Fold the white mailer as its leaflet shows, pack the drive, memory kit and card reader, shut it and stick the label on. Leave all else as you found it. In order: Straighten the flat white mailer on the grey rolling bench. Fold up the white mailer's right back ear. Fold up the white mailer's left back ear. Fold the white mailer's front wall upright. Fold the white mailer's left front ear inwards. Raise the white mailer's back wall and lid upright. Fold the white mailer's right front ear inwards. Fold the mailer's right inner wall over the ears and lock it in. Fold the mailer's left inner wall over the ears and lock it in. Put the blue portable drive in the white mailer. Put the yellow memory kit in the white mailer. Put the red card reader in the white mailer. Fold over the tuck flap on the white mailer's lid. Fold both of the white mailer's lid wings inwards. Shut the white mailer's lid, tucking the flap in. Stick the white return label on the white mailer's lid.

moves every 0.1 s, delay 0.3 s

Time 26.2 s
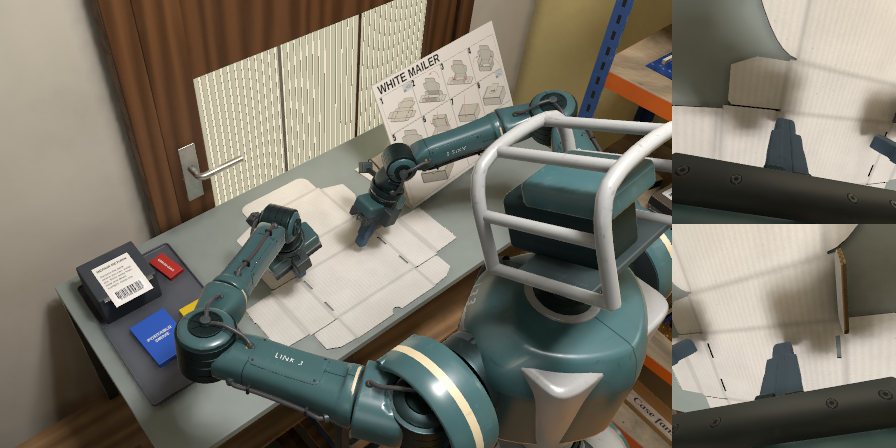C545 R512757489464592487569536562000e602683505 L476758467508597522578480559000e454692383

R493503491498499508500 L475506494492499506500
R497509495 L487507497
R499515499500500502500 L497509500499500501500
R499517500500500501500 L501509501
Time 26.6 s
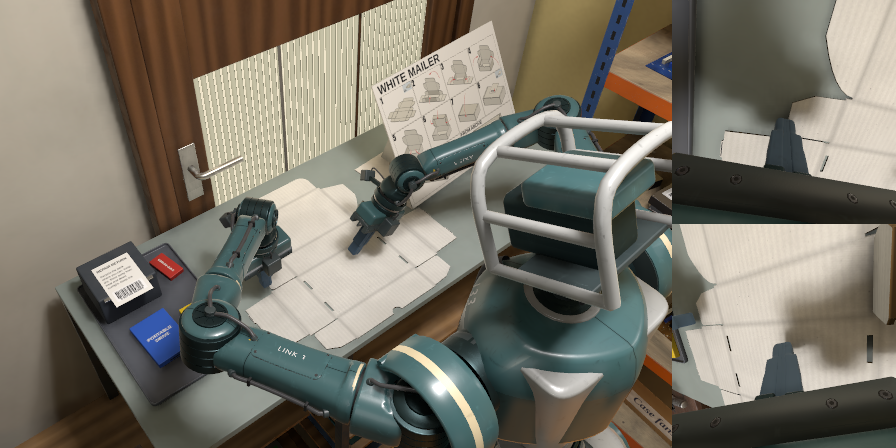C545 R508758485451586483562548562000e605687506 L461760463497600506578499563000e456691386

R501516500 L501507501e501501503
R501516500 L499505501e500499500
L499504501e501499501
R501516500
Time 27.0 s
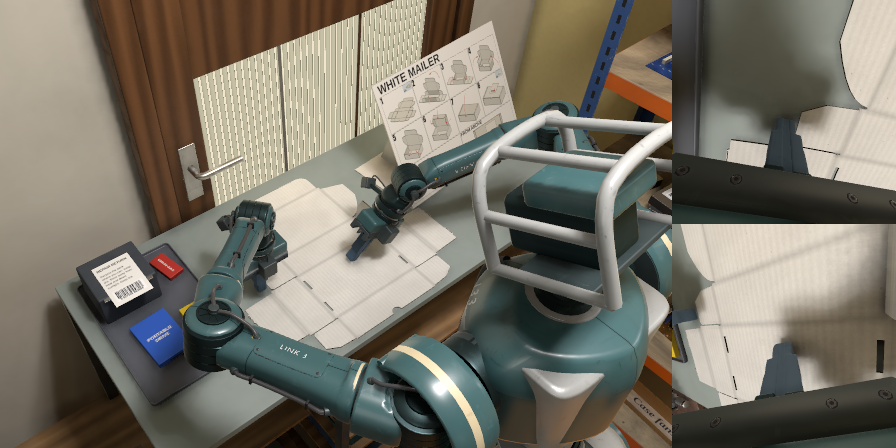C545 R508761484448584483560550562000e605690506 L460763463495600506578500563000e456692387

hold
hold
R501519500 L502503502
R501522500 L504502503
